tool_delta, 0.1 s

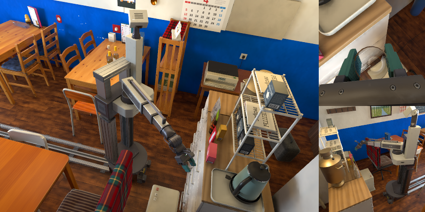R 282 1056 634, 56 64 -52, -68 0 -73, 46. Base. Camera 2169, 6 67 74, 100 -9 0

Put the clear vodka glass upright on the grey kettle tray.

R536481543506500495497 B500500500
